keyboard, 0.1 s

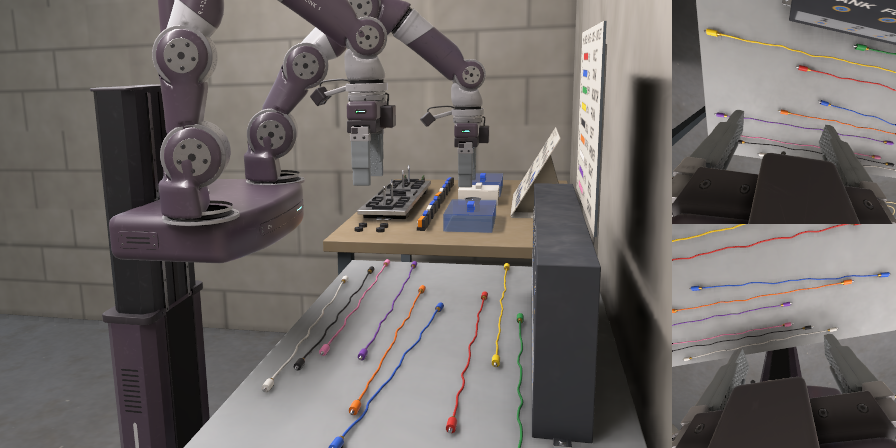R 50 177 1207, 0 100 0, -26 0 -97, 94. L 282 247 1562, 0 100 0, -26 0 -97, 94. Base. Camera 510, -1 21 98, 100 3 0

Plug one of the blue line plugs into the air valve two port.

R> d1 f6 L> f6
